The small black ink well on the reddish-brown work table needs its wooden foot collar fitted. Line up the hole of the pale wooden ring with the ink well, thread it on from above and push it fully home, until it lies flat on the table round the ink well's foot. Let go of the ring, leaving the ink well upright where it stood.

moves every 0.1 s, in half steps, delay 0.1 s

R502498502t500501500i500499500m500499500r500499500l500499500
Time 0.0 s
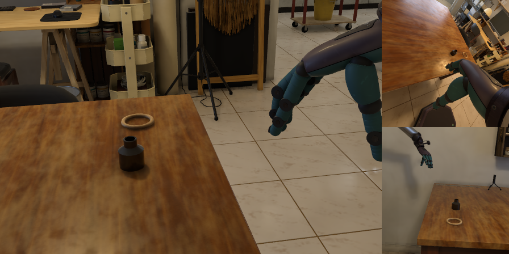C525 R538552359500600500419500559096t515488623i521606624m504606625r487607622l472604602e611455403

R496500511500498500500t500510501i500490501m500489500r500489500l500492504
R486500528500496500500t500511503i500493502m500495500r500492500l500495503
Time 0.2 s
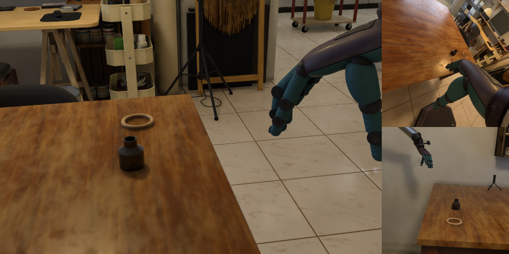C525 R538552359500600500419500559096t515489623i521604625m504605625r487606622l472603603e611455403

R476502550500492500500t500507501i500494501m500496500r500497500l500499501
R464504570500490500500t500504500m500499500r500498500l500498501
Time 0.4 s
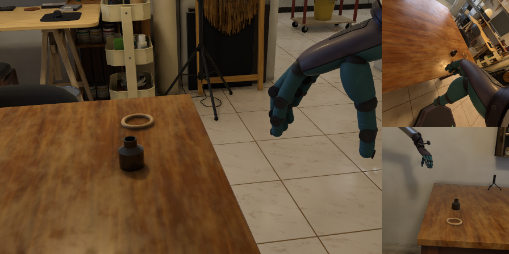C525 R536553362500600500418500558087t515497625i521598626m504599625r488598622l472599605e611454404

R454506589500488500500t500515501i500492501m500495500
R445508601500484500500t500499499i500499499m500496500
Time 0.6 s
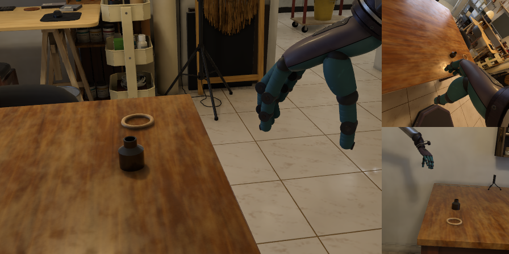C525 R533553368500600500417500555082t515500625i521595626m504599625r488598622l472598606e611453407

R441510611500482500500t500507500i500497500m500497500r500499500
R440510616500482500500t500493499i500505499m500499500
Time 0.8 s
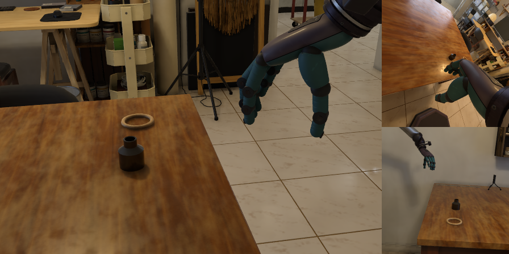C525 R528554377500600500414500551075t515504625i521593626m504595625r488597622l472597606e609451410

R440510616500482500500i500502499m500501500
R440510616500482502500m500501500
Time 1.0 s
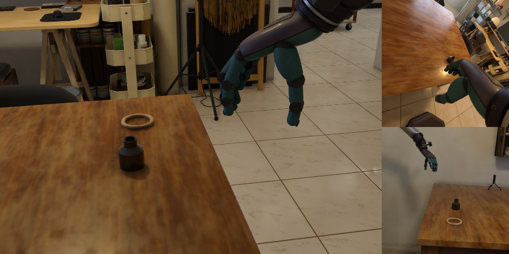C525 R521555389501600500411500545079t515501625i521595626m504595625r488596622l472597606e607449417

R440512616500482502500
R440512616500482502500
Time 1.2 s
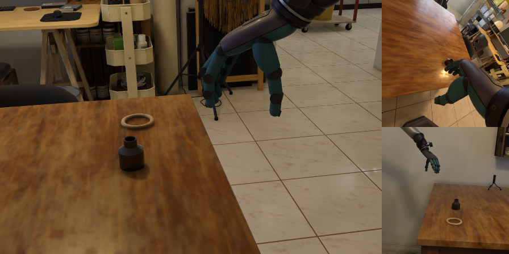C525 R517556397500600500409500541081t515499625i521595625m504596625r488596622l472597606e606449419

R440514615502482500500
R440514615502484500500
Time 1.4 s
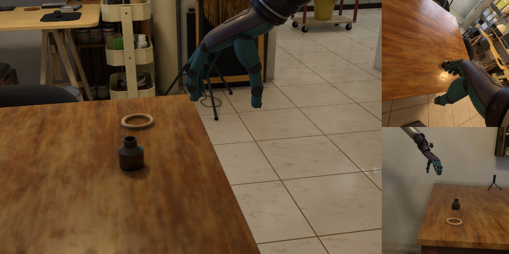C525 R512557407500600500407500536081t515499625i521595625m504596625r488596622l472597606e603448422

R440516615500484500500
R438516616500482502500
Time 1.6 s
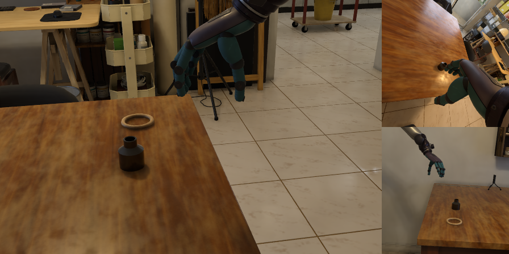C525 R505559420501600501405500530081t515499625i521595625m504596625r488596622l472597606e597449429

R438518614500482502500
R440520615500482500500
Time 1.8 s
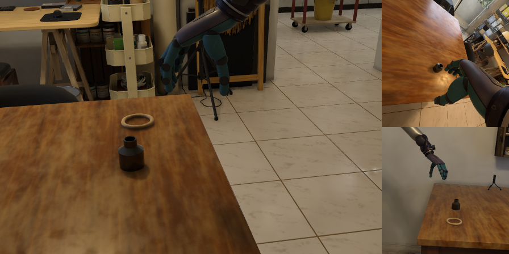C525 R501561427500600501403500526081t515499625i521595625m504596625r488596622l472597606e595450432

R440520615500482500500
R440522615500482502500
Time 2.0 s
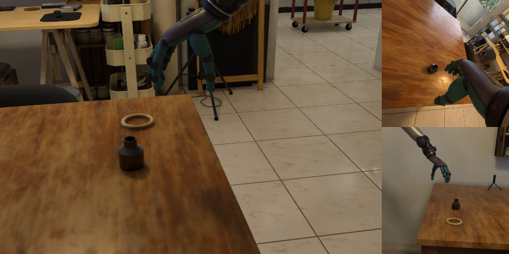C525 R494563439501600501402501519081t515499625i521595625m504596625r488596622l472597606e588452444

R442524615500482502500
R443526613500482502500
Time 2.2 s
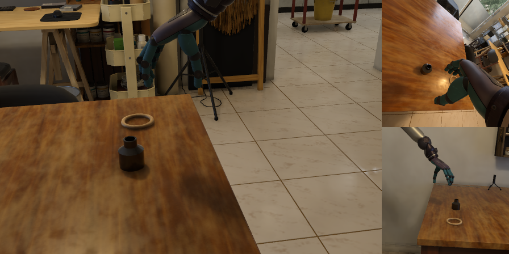C525 R489565449501600501401500513081t515499625i521595625m504596625r488596622l472597606e583455454

R443528613500482502500
R443532611500482502500
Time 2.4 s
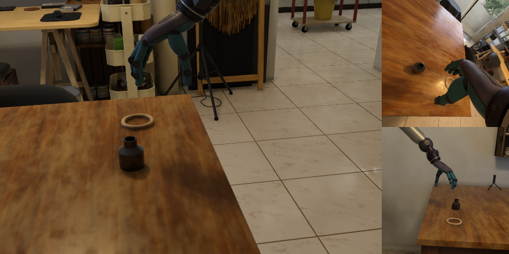C525 R485567457501600501400500509081t515499625i521595625m504596625r488596622l472597606e581457459

R444538609500484502500
R444544607500484500500
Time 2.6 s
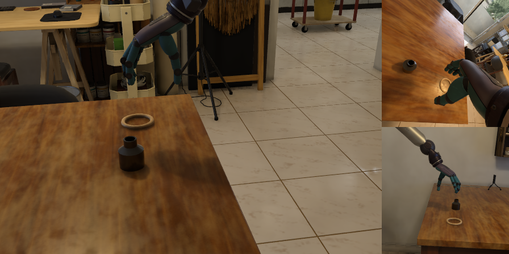C525 R480570466500600501400500504081t515499625i521595625m504596625r488596622l472597606e578463471

R447552602502484500500
R452560596502482502500
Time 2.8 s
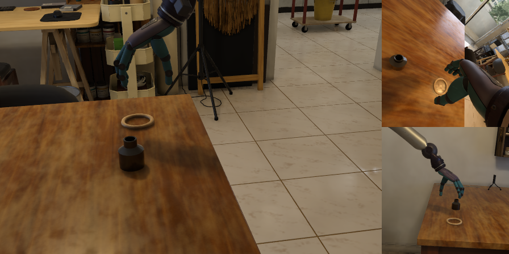C525 R473576478501600502400501498081t515499625i521595625m504596625r488596622l472597606e575475487

R462566578500484502500
R472566560500486502500
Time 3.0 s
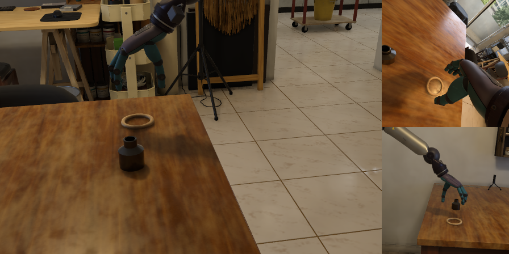C525 R470580484500600502400500493081t515499625i521595625m504596625r488596622l472597606e574480491

R483558535500490502500e487580542
R492546519e493556527
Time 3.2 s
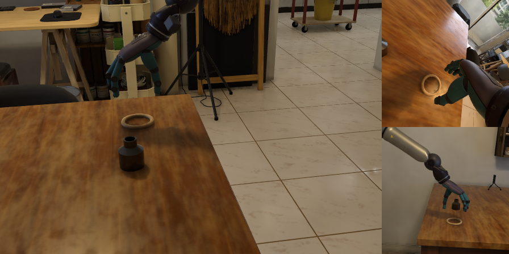C525 R468586489500600502401500489081t515499625i521595625m504596625r488596622l472597606e573489497

R498528508500496500500e495534513
Re497518505
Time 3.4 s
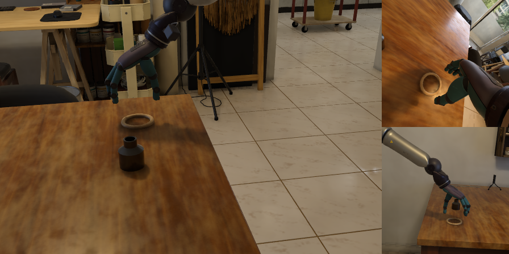C525 R467590490500600502401500488081t515499625i521595625m504596625r488596622l472597606e572494500

R502502500
hold
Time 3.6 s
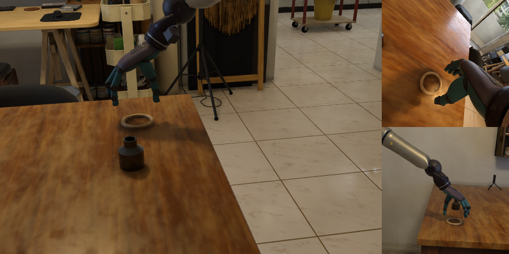C525 R467591491500600502401500487081t515499625i521595625m504596625r488596622l472597606e571496500

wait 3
R504496499
hold
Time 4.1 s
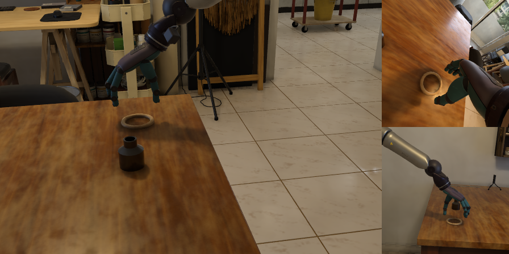C525 R467591490500600502401500487081t515499625i521595625m504596625r488596622l472597606e571496500

hold
R504498501
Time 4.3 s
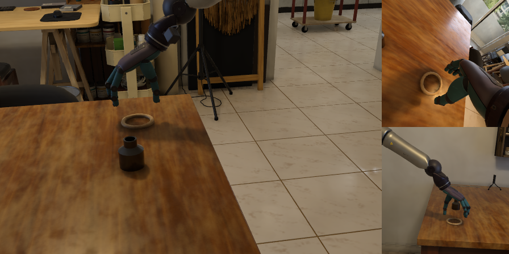C525 R467591490500600502401500487081t515499625i521595625m504596625r488596622l472597606e572496500

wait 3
R503504495
R505514487
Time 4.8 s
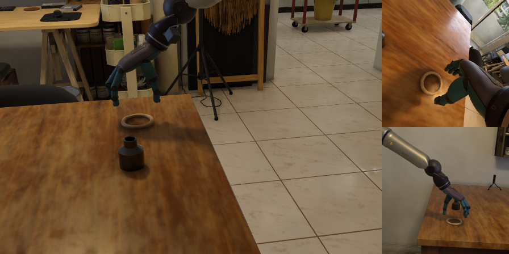C525 R467591490500600502401500487081t515499625i521595625m504596625r488596622l472597606e572496500

R506528481500498502500
R505538483
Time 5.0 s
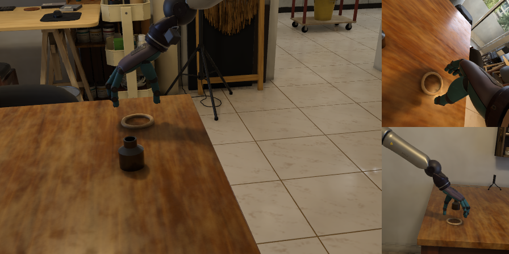C525 R467592489500600502401500487081t515499625i521595625m504596625r488596622l472597606e571496500

R506540489
R504534493500498500500
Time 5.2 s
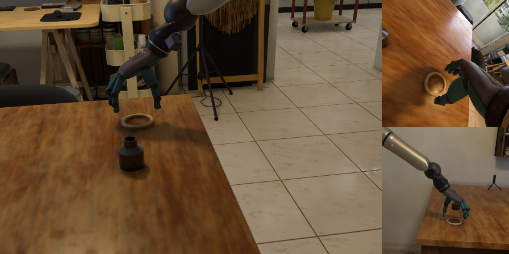C525 R467595488500600502401500486081t515499625i521595625m504596625r488596622l472597606e570497499

R503528496
R502524498
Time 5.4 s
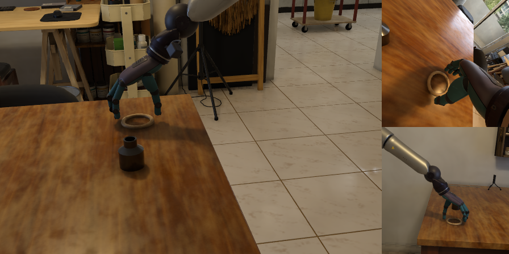C525 R468599487500600502401500486081t515499625i521595625m504596625r488596622l472597606e569499499

R502518500
R504514501
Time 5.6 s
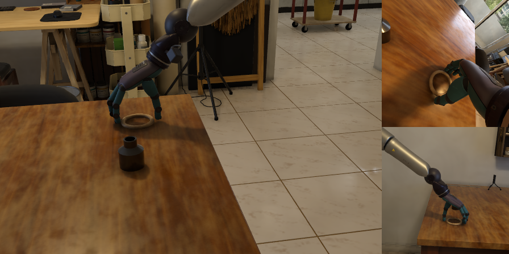C525 R468601487500600501401500485081t515499625i521595625m504596625r488596622l472597606e569501499

hold
hold
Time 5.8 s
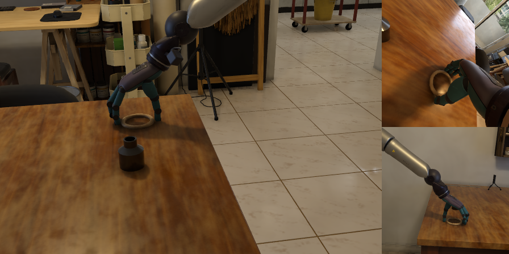C525 R467602487499600502401499485081t515499625i521595625m504595625r488596622l472597606e569501499

Rt500510499i500486500m500488500r500488500l501493503
hold
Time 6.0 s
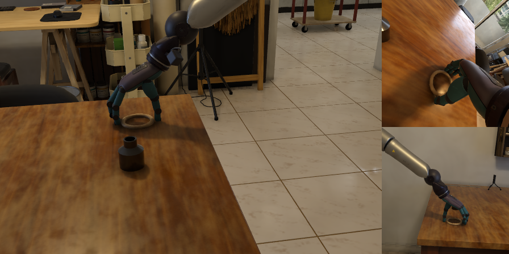C525 R467602487499600502401499485081t515499625i521595625m504595625r488596622l472597606e569502499

Rt500512500i500494500m500488500r500489500l501492502
Rt500501500i500499500l500493501
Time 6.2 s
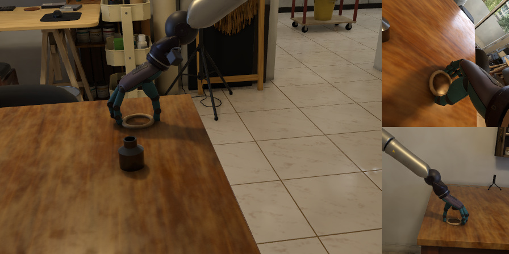C525 R467602487499600502401499485069t515503624i521586625m504588625r488587622l472592608e569502499

Rt500504500i500498500m500500501r500496500l500493500
Rt500506500i500496500m500499500r500497500
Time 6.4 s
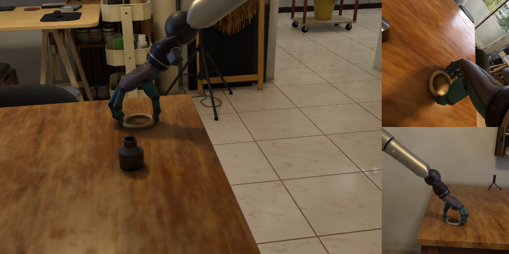C525 R467602487499600502401499485067t515503624i521586625m504586625r488583622l473587609e569502499

hold
Rt500507501l500499500
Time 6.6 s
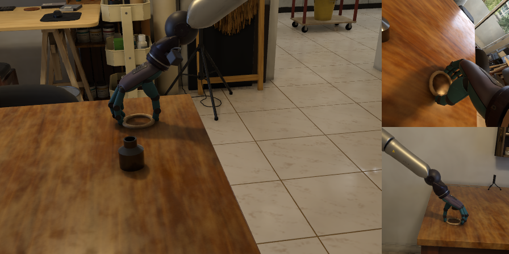C525 R467602487499600502401499485067t515503624i521586625m504586625r488581622l473583609e569502499

Rr500499500
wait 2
R506508501
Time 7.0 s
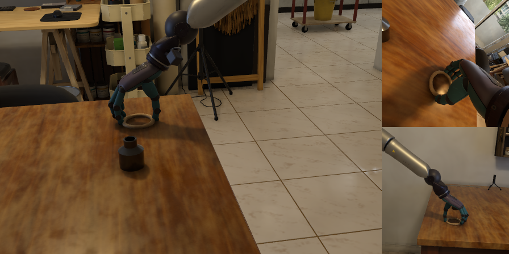C525 R467602487499600502401500485067t515504624i521586625m504586625r488580622l473582609e569502499

R506506501
R506504501
R506502501
R506500499
R504498499
R504494501
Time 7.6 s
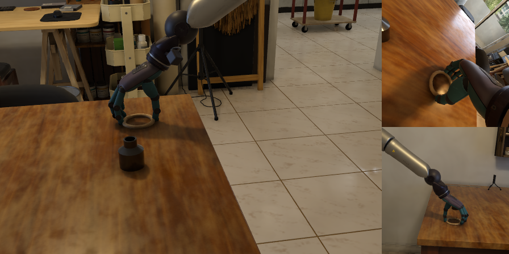C525 R467602487499600502401500485067t515504624i521586625m504586625r488580622l473582609e569501499

R504488501
R504480499
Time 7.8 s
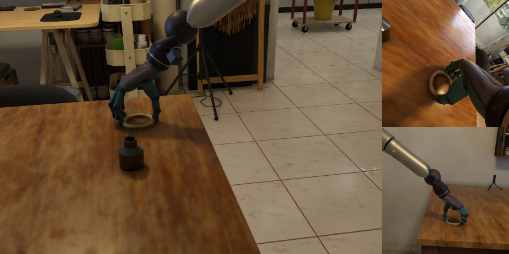C525 R468601487500600502401500485066t515505624i521586625m504587625r488580622l473582609e569501499

R503472496
R504462489m500498500r500501500l500501500
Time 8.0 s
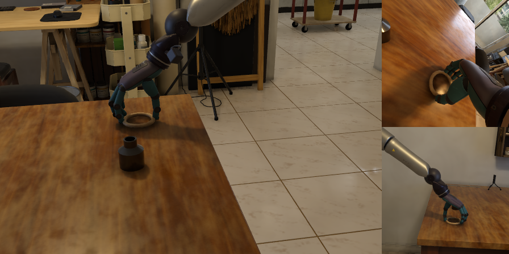C525 R468600487500600502401500485062t515507625i521583625m504586625r488580622l473582609e569499499

R504454478t500503500i500498500m500498500
R505452462t500500499m500499500
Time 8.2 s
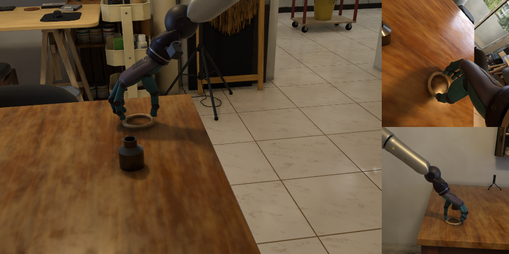C525 R468597486500600502401500485059t515510625i521582625m504585625r488580622l473582609e570498499

R504464468t500502499
R504480478t500501500m500499500
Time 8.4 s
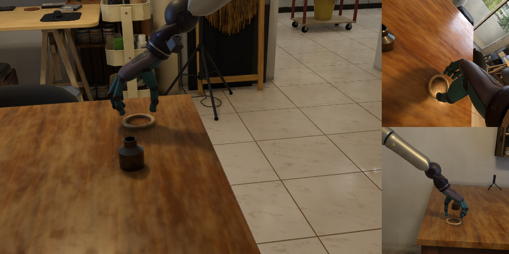C525 R468593483500600502401500485057t515511625i521581625m504584625r488580622l473583609e570494497

Rt500503500i500498500
Rt500502500i500499500
